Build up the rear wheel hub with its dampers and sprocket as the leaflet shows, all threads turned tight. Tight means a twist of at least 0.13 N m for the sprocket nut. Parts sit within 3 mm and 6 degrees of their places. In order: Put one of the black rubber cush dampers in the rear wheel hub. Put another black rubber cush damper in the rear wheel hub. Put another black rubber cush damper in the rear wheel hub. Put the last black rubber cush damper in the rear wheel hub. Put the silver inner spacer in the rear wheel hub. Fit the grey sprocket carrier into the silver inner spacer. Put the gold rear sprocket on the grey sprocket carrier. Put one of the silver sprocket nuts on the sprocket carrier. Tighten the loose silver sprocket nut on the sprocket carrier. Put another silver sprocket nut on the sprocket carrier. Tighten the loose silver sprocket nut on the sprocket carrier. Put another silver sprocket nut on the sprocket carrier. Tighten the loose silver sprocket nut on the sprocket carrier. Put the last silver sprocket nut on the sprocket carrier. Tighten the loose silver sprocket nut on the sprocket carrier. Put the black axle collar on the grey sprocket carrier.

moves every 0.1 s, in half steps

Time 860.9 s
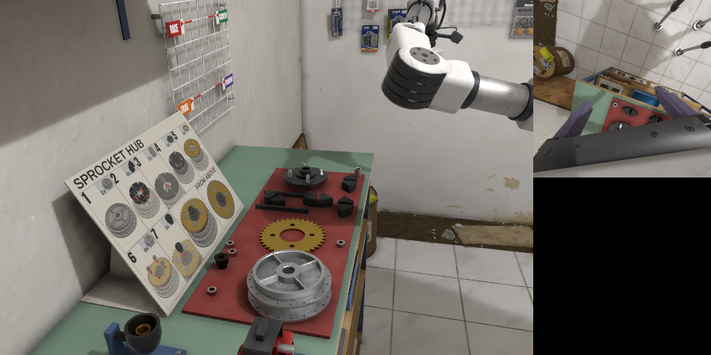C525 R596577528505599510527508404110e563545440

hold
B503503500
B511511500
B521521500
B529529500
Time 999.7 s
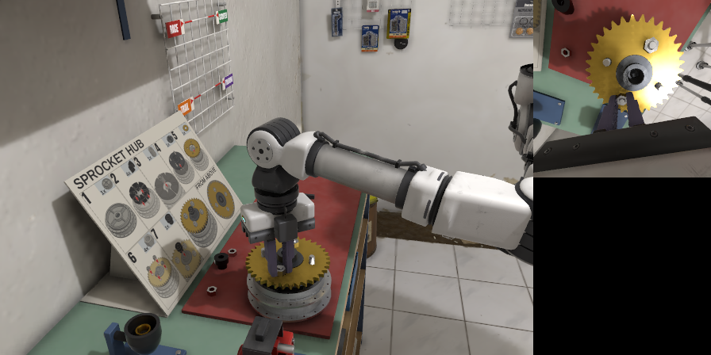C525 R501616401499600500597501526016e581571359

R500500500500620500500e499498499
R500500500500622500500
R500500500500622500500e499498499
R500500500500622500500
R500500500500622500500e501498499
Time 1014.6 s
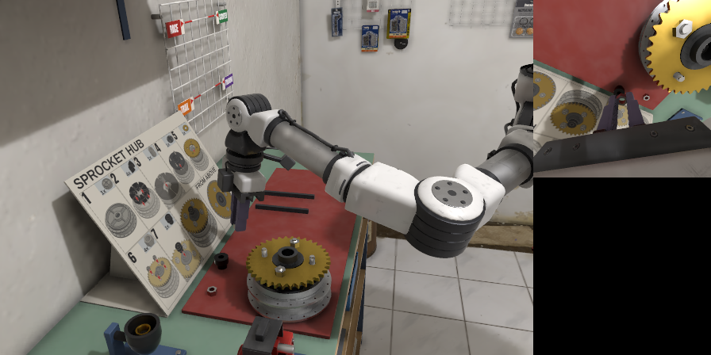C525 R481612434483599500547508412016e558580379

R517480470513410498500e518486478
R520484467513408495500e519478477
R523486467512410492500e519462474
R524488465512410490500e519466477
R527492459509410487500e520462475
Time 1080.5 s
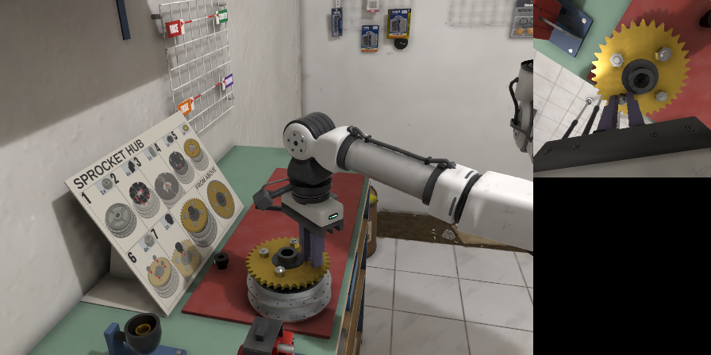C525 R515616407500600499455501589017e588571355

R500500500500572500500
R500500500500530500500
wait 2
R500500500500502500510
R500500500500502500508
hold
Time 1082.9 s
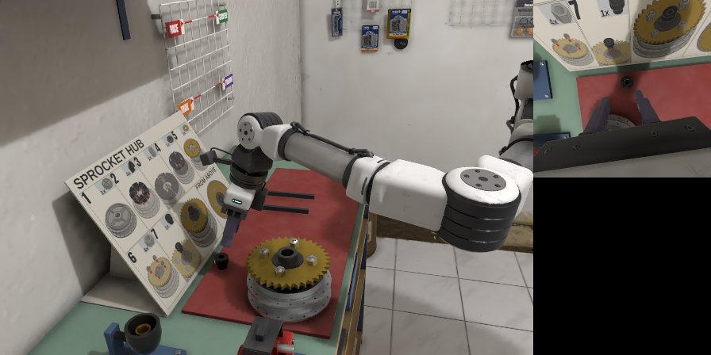C525 R474619432467594505519501598044e564572371

R460566528504516507500e485542519
R478544515503510506500
R493524504
hold
R500500500
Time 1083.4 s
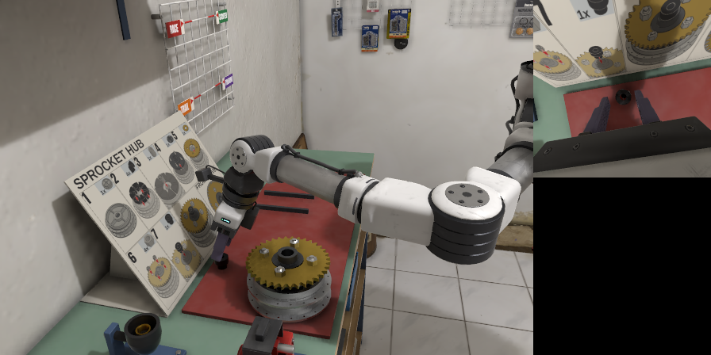C525 R470627435465593509525500597044e562579374

hold
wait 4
R500514500
R500526500497500500500
R500530500
R501524501
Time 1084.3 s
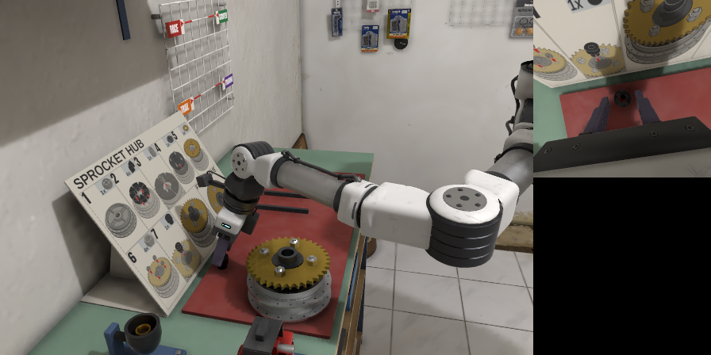C525 R470631435465593508525501597044e562581375

R501514499
hold
R500500500
R500500500500500500473
hold
R500500500
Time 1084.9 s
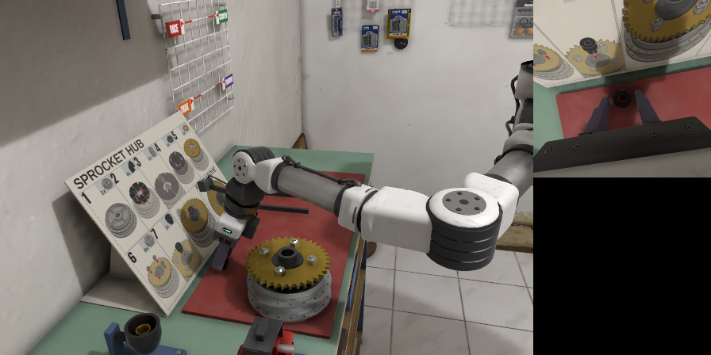C525 R470633435465593508525501597039e562582375

hold
hold
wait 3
R500486500
R503468497500498500500
R512440490499492501500
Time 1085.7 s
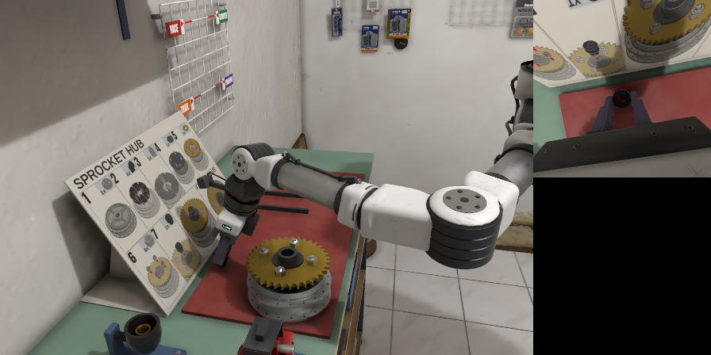C525 R471630435465593508525501597029e562581374

R528418479497484500500e512450481
R550406464497474500500e526440469
R569408449499464499500
R587424436501460499500
R597446431503462497500
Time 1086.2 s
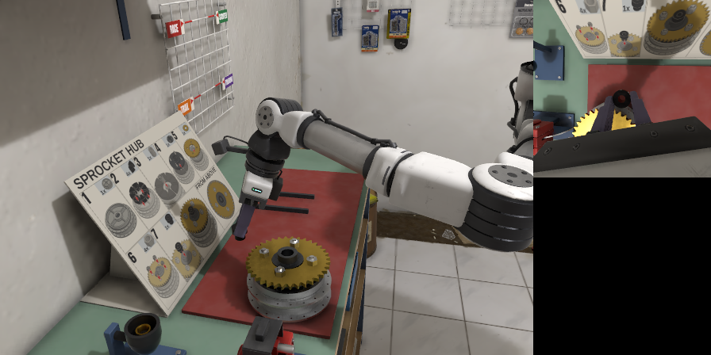C525 R485609425464593498500502600029e572569365

R597472431501468499500e580490446
R588494440501474499500e580496452
R564508458500484500500
R539516473500492500500
R517510488
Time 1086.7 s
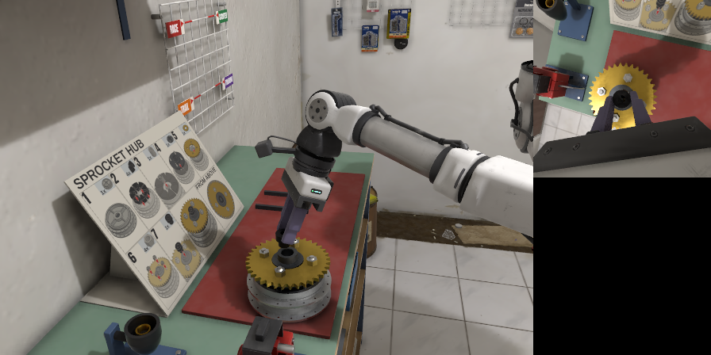C525 R504606412464593492481501598029e589568355

R504504496501498499500
R500500500
hold
hold
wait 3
R500506497499500501500
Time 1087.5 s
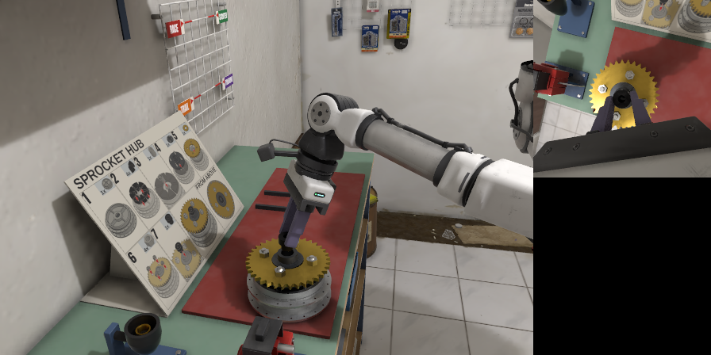C525 R504607412465593492480501598029e589569354

R500512497
R500518497
R500520500
R501520501
R500516500
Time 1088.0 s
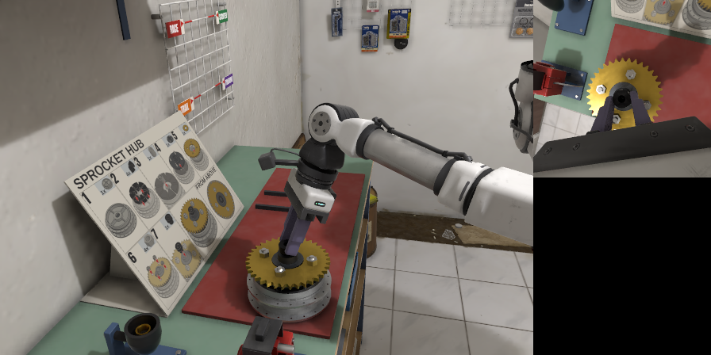C525 R504611411464593491480501598029e590571354

R500508500
R500502500
hold
hold
R500502500500500500510
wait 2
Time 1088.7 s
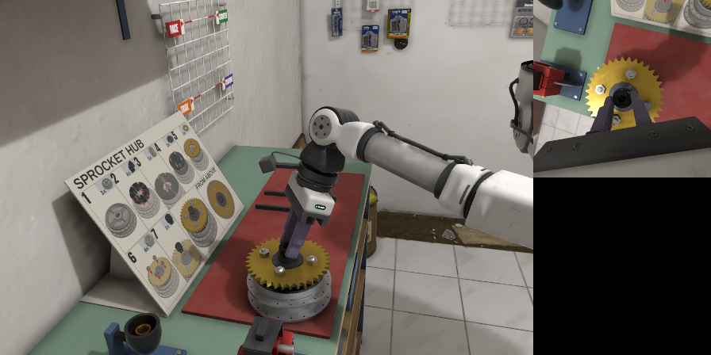C525 R504612411464593491480501598037e590572354

hold
hold
hold
R500486500500500500531
R501466501
R511436502
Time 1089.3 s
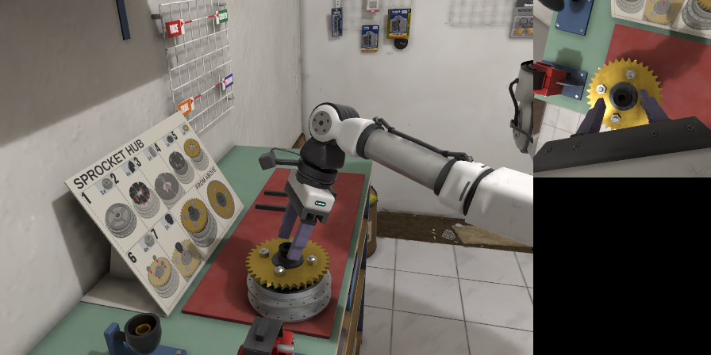C525 R504609411464593491480501598068e590571354

R526414505e508450497
R548416510
R564432513
R557462512500500500500
R540484507
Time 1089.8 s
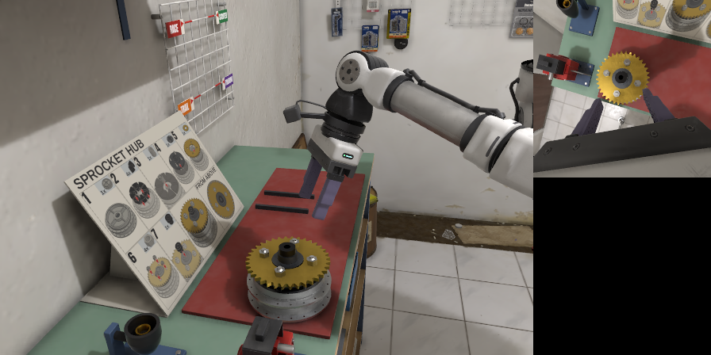C525 R516591414463593491480501598070e595561353

R521498503
hold
hold
hold
R500500500
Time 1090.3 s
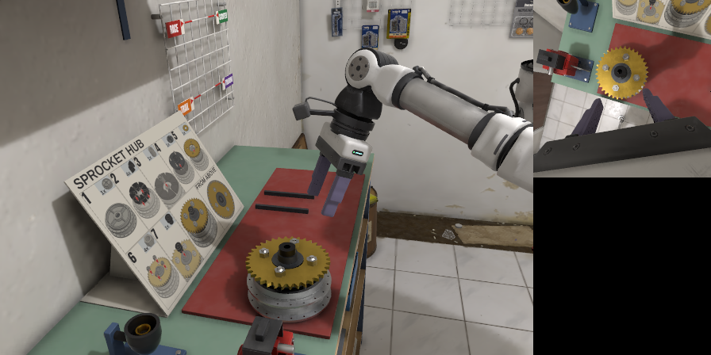C525 R519591414464593491480501598070e596561352

hold
hold
hold
hold
hold
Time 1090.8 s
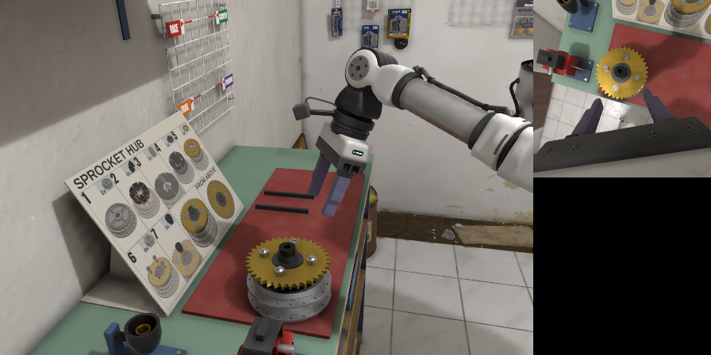C525 R519591414464593491480501598070e596561352

done
